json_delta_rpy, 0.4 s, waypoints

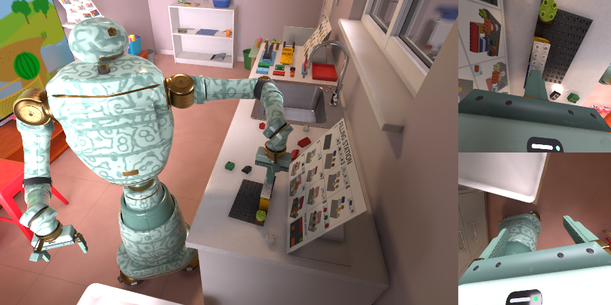R 362 -241 334, 0 0 -100, 0 -100 0, 110. L 385 489 535, 0 0 -100, -56 -83 0, 0. Base. Camera 965 169 1196, -74 21 -64, 27 96 1

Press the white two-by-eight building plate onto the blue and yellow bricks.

{"right": {"position": {"x": 0.1, "y": 0.1, "z": 0.5}}, "left": {"position": {"x": -0.9, "y": 1.0, "z": -8.5}, "rotation": {"roll": 0.3, "pitch": -0.4, "yaw": 0.2}}, "base": {"forward": 0.3, "left": -0.5, "turn_left": 0.0}}
